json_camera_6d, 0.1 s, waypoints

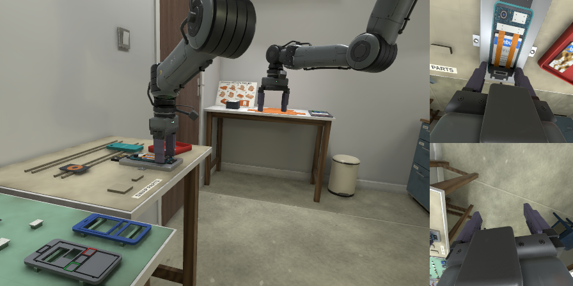R 234 -140 1042, -4 97 24, 97 -2 26, 94. L -155 39 799, -4 97 24, 27 -22 94, 63. Base. Camera 268, 4 -97 -24
{"right": {"position": [0.234, -0.140, 1.042], "rotation": [-0.254, -0.241, 0.937, 0.966, -0.021, 0.256], "gripper": 0.094}, "left": {"position": [-0.155, 0.039, 0.799], "rotation": [-0.961, -0.106, 0.253, 0.271, -0.219, 0.937], "gripper": 0.063}, "base": [0.000, 0.000, 0.000]}

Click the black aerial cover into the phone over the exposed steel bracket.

{"right": {"position": [0.233, -0.140, 1.041], "rotation": [-0.254, -0.241, 0.937, 0.966, -0.021, 0.256], "gripper": 0.094}, "left": {"position": [-0.158, 0.027, 0.797], "rotation": [-0.959, -0.106, 0.262, 0.280, -0.218, 0.935], "gripper": 0.063}, "base": [0.000, 0.000, 0.000]}
